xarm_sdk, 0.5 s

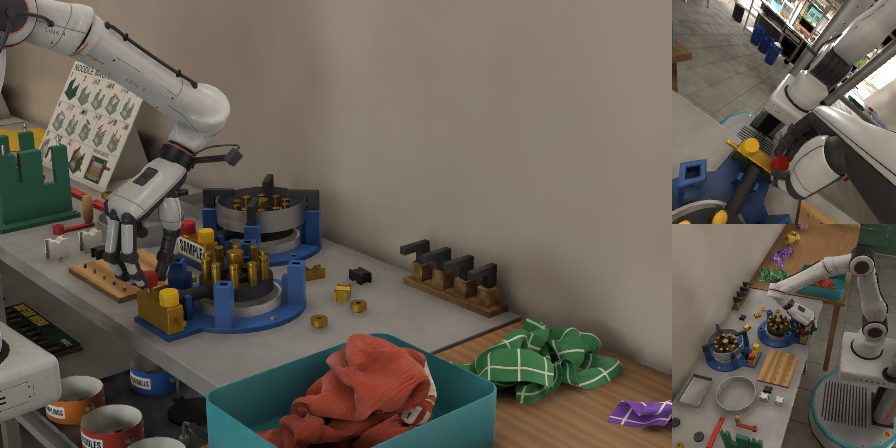R 406 -13 892, -3 0 -100, -100 1 3, 22, tips 21 44 176, 34 87 178, 9 88 178, -14 61 79, -31 59 72. Base. Camera -455 -1437 1513, 64 70 -31, 74 -68 -1
arm.set_servo_cartesian([406.3, -12.6, 892.1, 178.4, 0.0, -90.6])
arm.set_gripper_position(140)
arm.move_thumb(21.3, 43.6, 176.4)
arm.move_index(33.6, 86.6, 177.8)
arm.move_middle(8.8, 88.1, 177.6)
arm.move_ring(-14.4, 60.9, 79.5)
arm.move_little(-31.2, 59.3, 71.9)
base.move(0.0, 0.0, 0.0)

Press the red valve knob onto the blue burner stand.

arm.set_servo_cartesian([406.0, -13.3, 880.6, 178.5, 0.1, -90.5])
arm.set_gripper_position(49)
arm.move_thumb(23.7, 60.4, 172.1)
arm.move_index(32.4, 78.5, 175.2)
arm.move_middle(8.5, 80.4, 174.6)
arm.move_ring(-14.6, 61.3, 78.9)
arm.move_little(-30.6, 59.3, 71.9)
